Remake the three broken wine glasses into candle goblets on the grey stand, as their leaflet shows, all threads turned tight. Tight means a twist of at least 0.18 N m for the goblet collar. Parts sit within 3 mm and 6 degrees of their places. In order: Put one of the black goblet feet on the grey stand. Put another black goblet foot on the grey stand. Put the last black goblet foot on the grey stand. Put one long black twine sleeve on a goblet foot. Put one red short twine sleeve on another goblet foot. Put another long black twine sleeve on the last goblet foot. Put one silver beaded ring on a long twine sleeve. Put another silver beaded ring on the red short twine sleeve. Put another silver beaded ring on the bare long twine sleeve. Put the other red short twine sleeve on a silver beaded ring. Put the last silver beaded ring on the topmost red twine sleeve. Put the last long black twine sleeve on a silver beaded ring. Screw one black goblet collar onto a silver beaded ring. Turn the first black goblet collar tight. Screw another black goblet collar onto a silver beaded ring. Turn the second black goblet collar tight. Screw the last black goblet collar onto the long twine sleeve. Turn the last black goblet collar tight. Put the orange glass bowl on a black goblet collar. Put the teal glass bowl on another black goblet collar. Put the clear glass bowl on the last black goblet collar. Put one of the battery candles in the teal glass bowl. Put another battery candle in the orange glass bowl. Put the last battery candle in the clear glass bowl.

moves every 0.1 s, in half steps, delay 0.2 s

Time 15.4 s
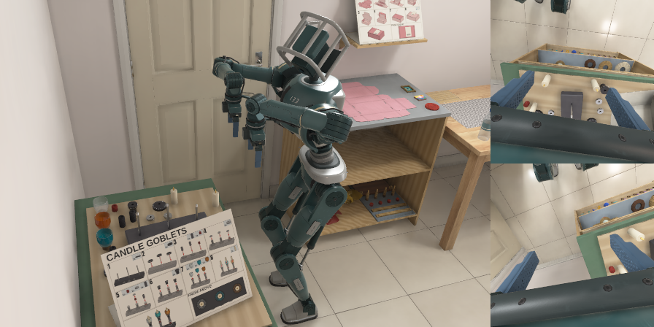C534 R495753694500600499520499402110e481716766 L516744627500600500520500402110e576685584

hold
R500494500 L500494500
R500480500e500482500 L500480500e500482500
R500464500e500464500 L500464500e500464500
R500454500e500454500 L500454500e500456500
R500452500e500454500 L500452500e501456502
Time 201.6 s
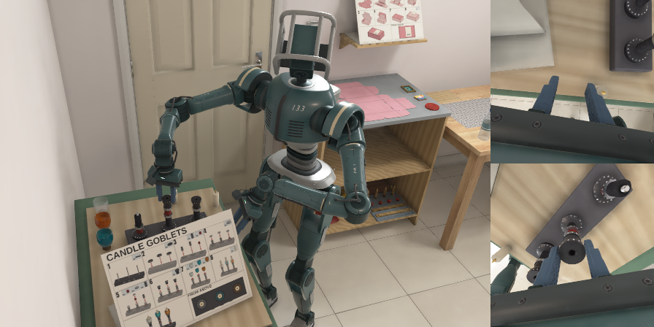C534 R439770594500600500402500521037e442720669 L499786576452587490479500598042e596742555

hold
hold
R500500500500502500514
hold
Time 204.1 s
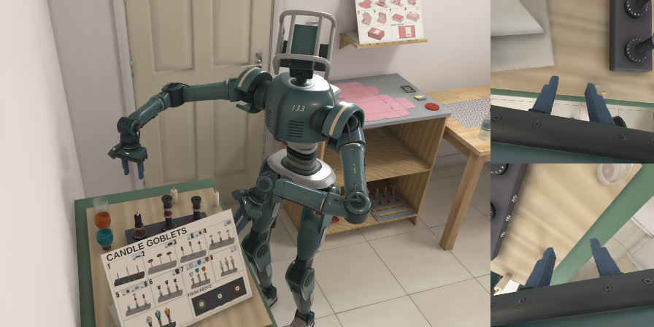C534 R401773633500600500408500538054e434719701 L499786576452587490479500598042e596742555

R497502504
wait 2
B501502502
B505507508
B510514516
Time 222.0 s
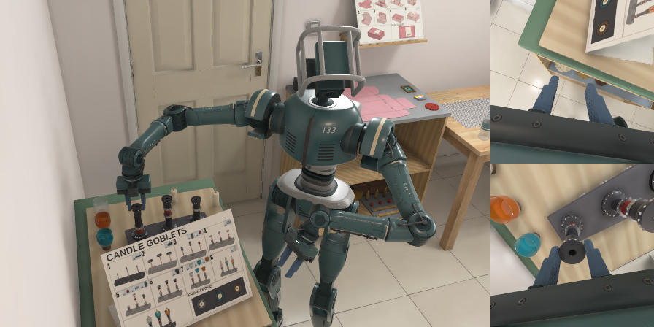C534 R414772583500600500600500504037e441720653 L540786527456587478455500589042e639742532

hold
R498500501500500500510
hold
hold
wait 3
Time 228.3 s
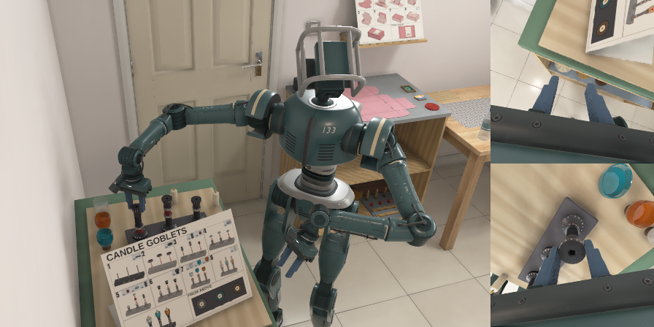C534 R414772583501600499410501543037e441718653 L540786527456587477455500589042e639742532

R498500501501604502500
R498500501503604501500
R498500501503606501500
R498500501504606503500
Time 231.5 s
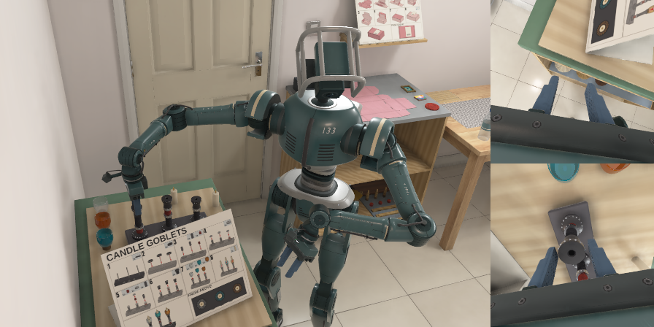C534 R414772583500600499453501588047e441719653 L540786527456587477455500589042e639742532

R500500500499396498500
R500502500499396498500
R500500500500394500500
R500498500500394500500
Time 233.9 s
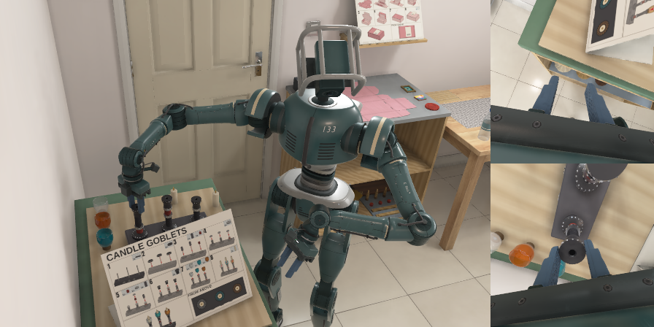C534 R414772583500600500579500439037e441718653 L540786527456587478455500589042e639742532

R498500501500586500500
R498500501501602502500e499494498
R498500501501606502500
R498500501501606502500
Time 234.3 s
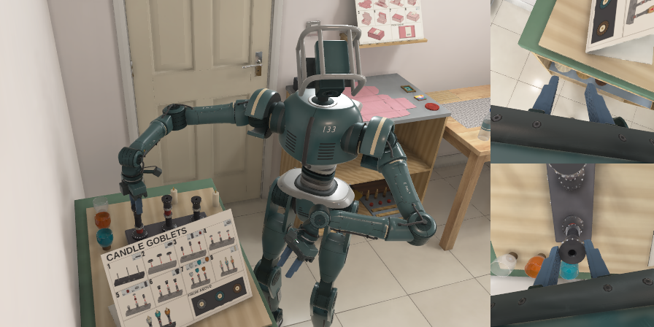C534 R414772583500600500547500412037e441718653 L540786527456587478455500589042e639742532

R498500501501606502500
R498500501501606502500
R498500501501606502500
R498500501501606502500
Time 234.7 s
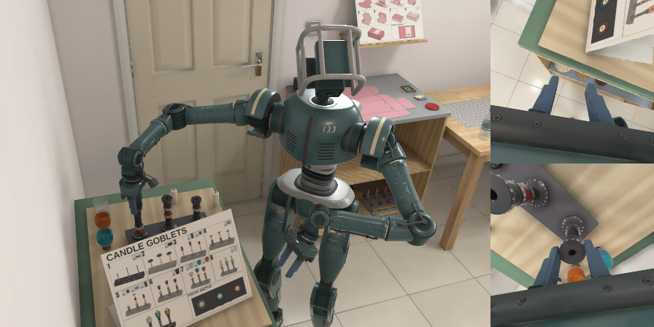C534 R414772583501600500460500408037e441718653 L540786527456587478455500589042e639742532

R498500501501608502500
R499500503503606501500
R499500503503604501500
R498500501501606502500
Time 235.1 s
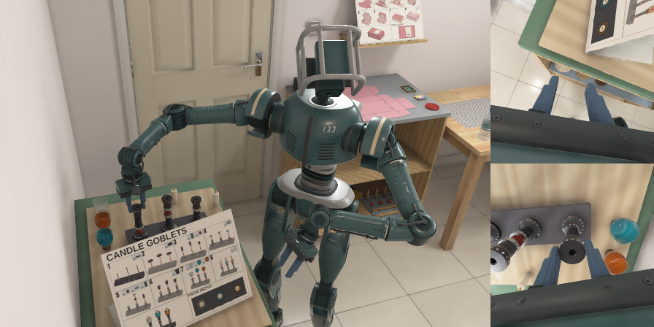C534 R414772583501600499410501456037e441719653 L540786527456587478455500589042e639742532

R498500501501606502500e499492503
R498500501501606502500
R498500501501604502500
R498500501501604502500
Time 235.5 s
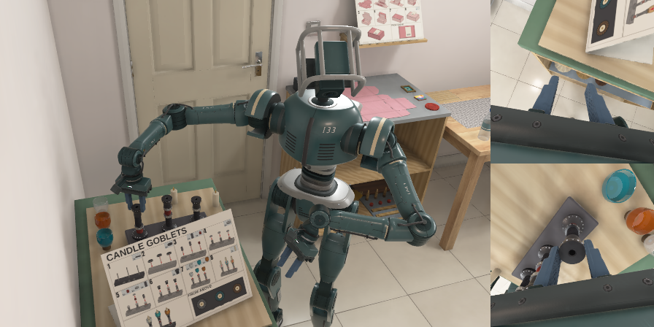C534 R414772583501600499406501534037e441718653 L540786527456587478455500589042e639742532

R498500501501604502500
R498500501504604503500
R498500501504604503500
R498500501501606502500
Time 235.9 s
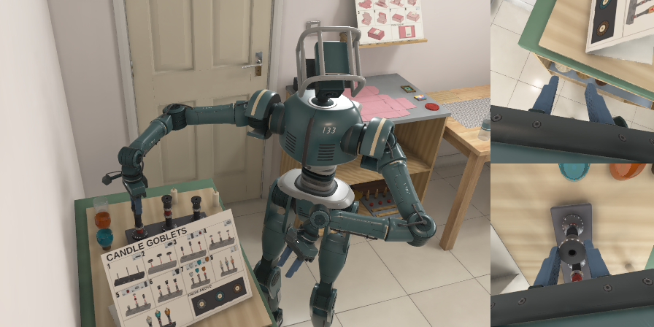C534 R414772583501600499458502591037e441718654 L540786527456587477455500589042e639742532

R498500501501606502500
R498500501501606502500
R498500501501604502500
R498500501503604501500
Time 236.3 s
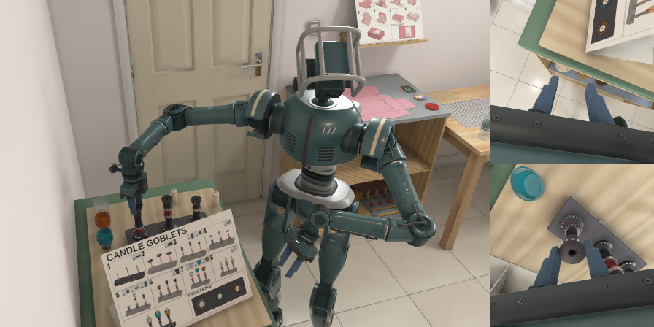C534 R414772583500600499546501589036e441719654 L540786527456587477455500589042e639742532

R498500501503598501500
R498500501501562502500
R498500501500520500500
R498500501500504500500
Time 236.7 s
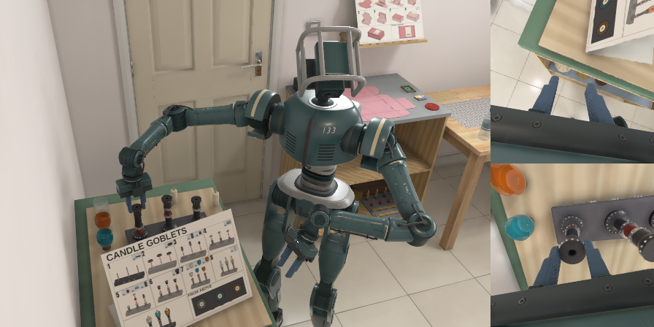C534 R414772583500600500590501543036e441720653 L540786527456587478455500589042e639742532

hold
hold
R498500501500516500500
R498500501500530500500
R500500500500524500500
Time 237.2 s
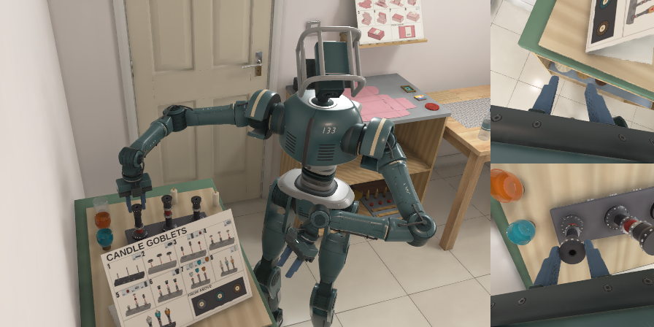C534 R414772583500600500592500540036e441720653 L540786527456587478455500589042e639742532

hold
R499500498500502500504
hold
hold
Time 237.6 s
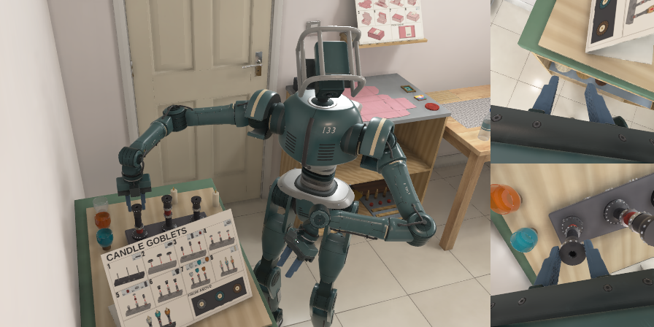C534 R414772584500600500596500527036e441720653 L540786527456587477455500589042e639742532

hold
R501500497500500500516
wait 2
R500500500
R500500500500476500500e499494498
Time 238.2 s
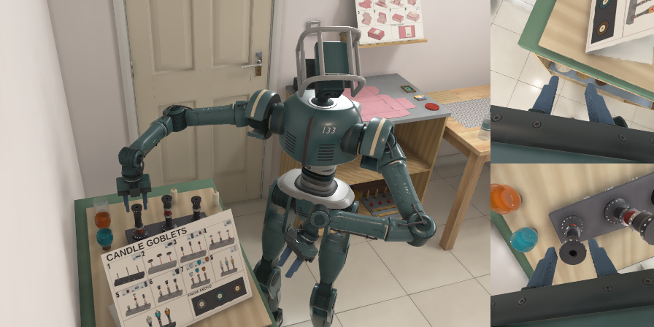C534 R414772583500600500596500527052e441720653 L539786527456587478455500589042e639742532

R499500498500432500500
R500500500500404500500
R500500500500396500500
R500500500499394498500
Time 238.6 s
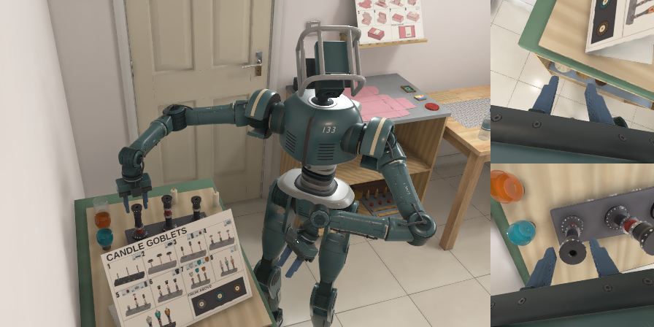C534 R414772583500600500587500549052e441719653 L539786527456587477455500589042e639742532

R500500500499394498500
R500500500500392500500
R500500500500392500500
R500500500502394499500
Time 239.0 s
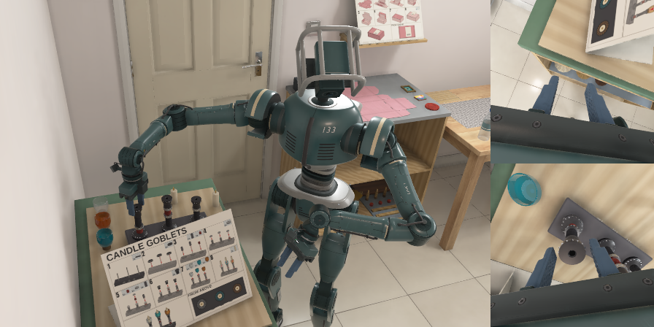C534 R414773583500600499526501597052e441719653 L540786527456587478455500589042e639742532

R500500500502394499500
R500500500499418498500e499490503
R500500500499462498500
R500500500500490500500
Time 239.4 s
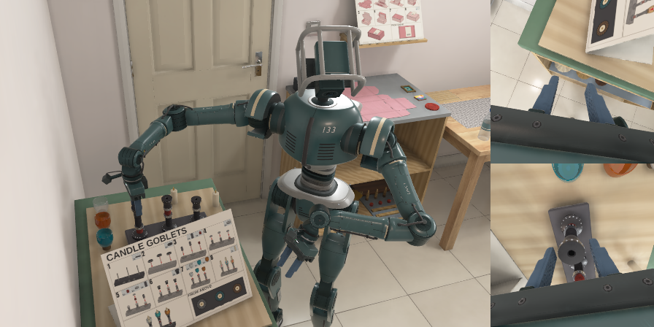C534 R414773583500600500447500585052e441719653 L539786527456587478455500589042e639742532

hold
R500500500
R498488501500502500521
R495468503499500503500
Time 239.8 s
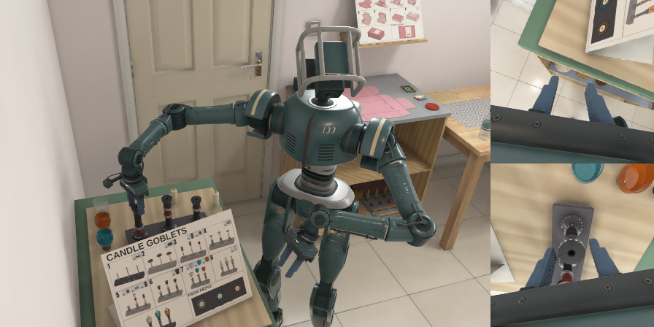C534 R414773583500600500433500574052e441718653 L539786527456587477455500589042e639742532

R481458502496494506500
R462460505493488508500
R443468510488484512500
R427476515485480514500
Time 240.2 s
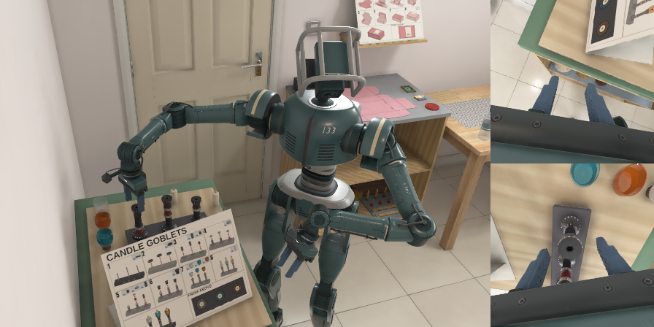C534 R411766584497600498431500572073e441716654 L540786527456587477455500589042e639742532

R424490521483478515500
R424508523483478515500
R432532524482478513500
R442550523479478512500
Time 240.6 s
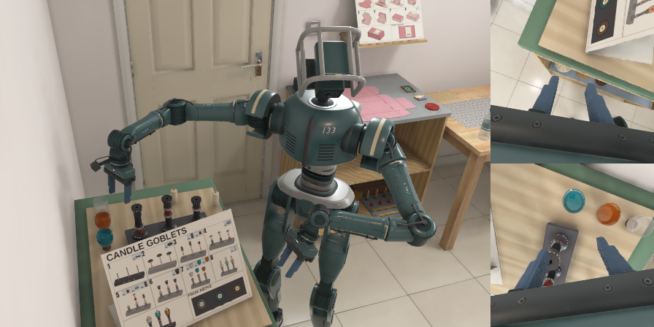C534 R397762586489599487422500563073e441715658 L540786527456587478455500589042e639742532

R452560525479478512500
R460566523479476512500
R467566520480478509500
R475564517482480509500
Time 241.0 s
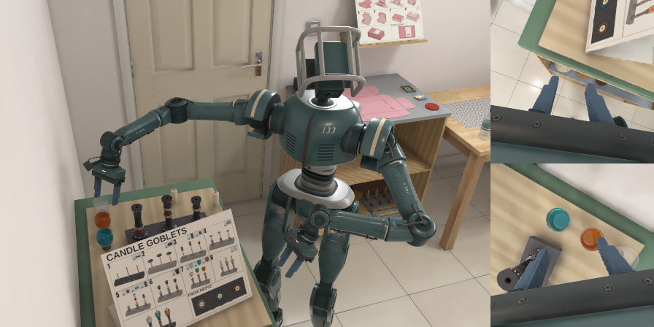C534 R383773592484593468411501546073e443718666 L540786527456587478455500589042e639742532

R480550514484484508500
R487534511489490505500
R494518505495494503500
R498508501
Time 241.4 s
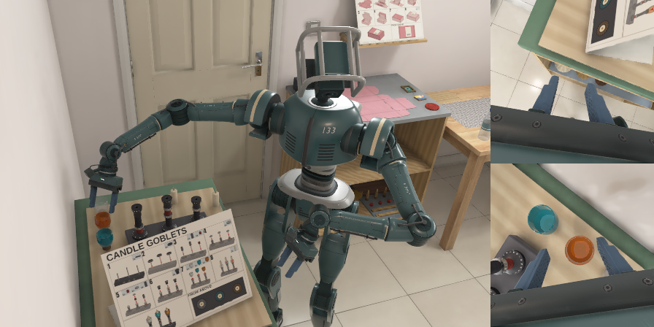C534 R377786596484587454406500534073e443722668 L539786527456587478455500589042e639742532

hold
hold
R499524498
R498546496
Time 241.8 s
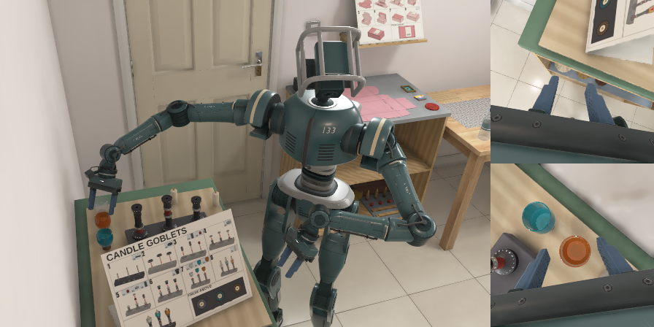C534 R377787596484586452405500532073e443722667 L540786527456587477455500589042e639742532

R499556498
R500550500
R500534500
R500518500
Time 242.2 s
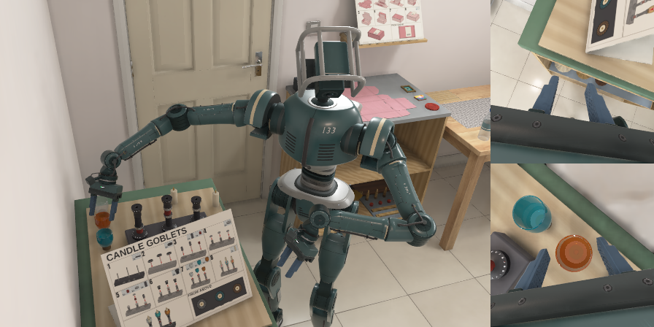C534 R377795596484587453405500532073e443726664 L539786527456587478455500589042e639742532

R500508500
hold
R500500500
R500500500500500500480
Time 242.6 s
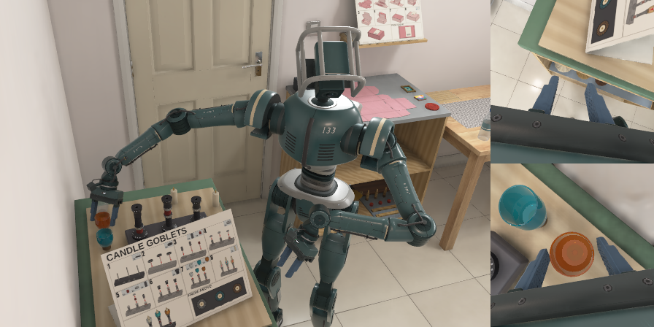C534 R377801596484587452405500532073e444728663 L539786527456587477455500589042e639742532

hold
hold
hold
hold
hold
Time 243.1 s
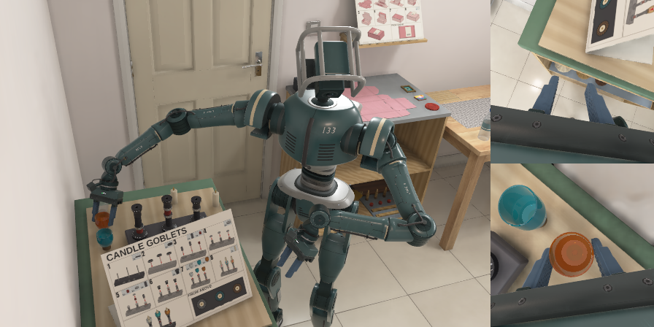C534 R377801596484586452405500532057e444728662 L540786527456587477455500589042e639742532

R500500500500500500494
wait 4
R500474500
R504448503
R519434513500494500500
R537430522500488500500
R551424524499484498500
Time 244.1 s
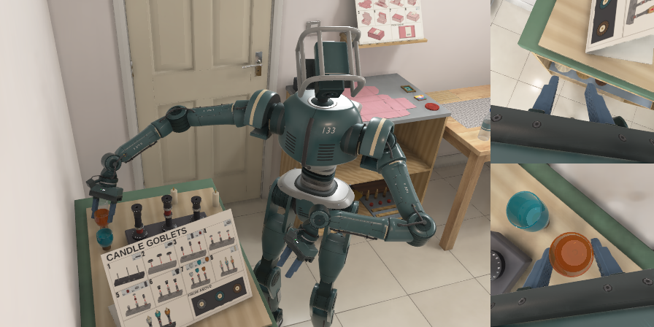C534 R377795596484587453405500532057e443725665 L539786527456587478455500589042e639742532

R560422520499484498500
R566424508499484498500
R571426499499482498500
R574430489499482498500
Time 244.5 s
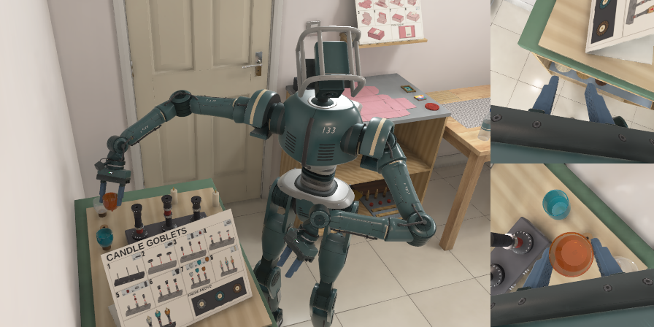C534 R387779601488587451403500522057e446715679 L539786527456587478455500589042e639742532

R577436481499484498500
R572444474500488500500
R565454473500492500500
R549470477
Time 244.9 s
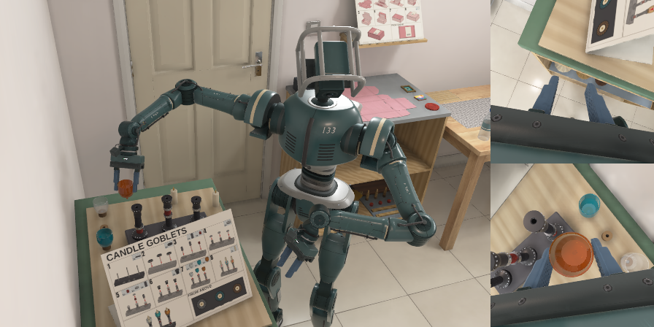C534 R403764599495586450401500510057e450708687 L540786527456587478455500589042e639742532

R529482486499498498500
R514490491
hold
hold
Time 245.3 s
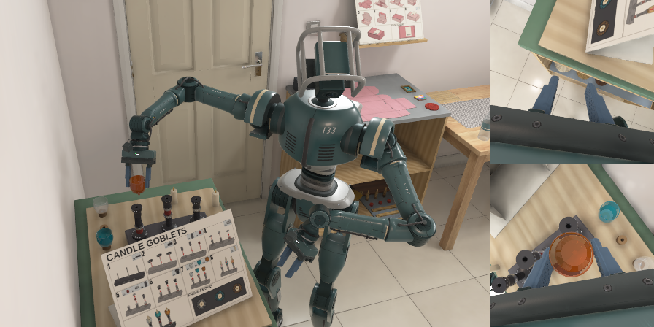C534 R414757595497586450400500507057e450707689 L540786527456587478455500589042e639742532

hold
R499504465
R497506433
R496508436
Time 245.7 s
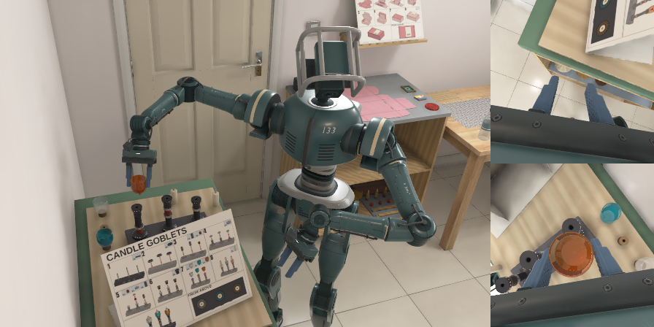C534 R415756592497586449400500506057e449709687 L540786527456587477455500589042e639742532

R497506457
R499506480
R499510494
R500518500
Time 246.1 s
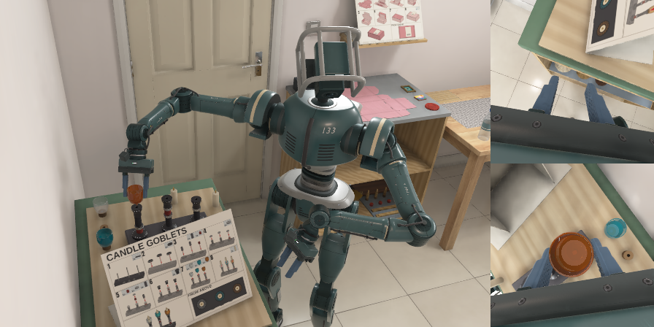C534 R414758581497586450400500506057e445714678 L540786527456587477455500589042e639742532

R500518500
R500510500
R500504500
hold
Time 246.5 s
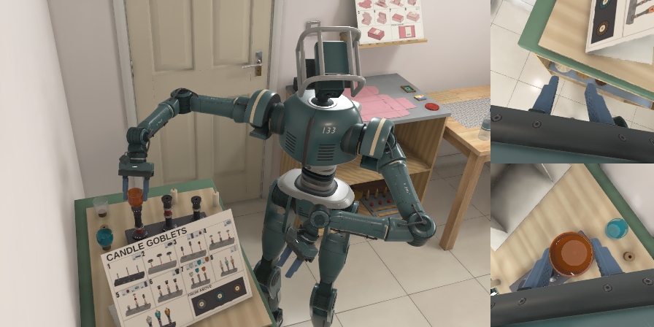C534 R414761581497586450400500506057e445714678 L539786527456587477455500589042e639742532

hold
R500506500
R500510500
R500510500
R500508500500500500514
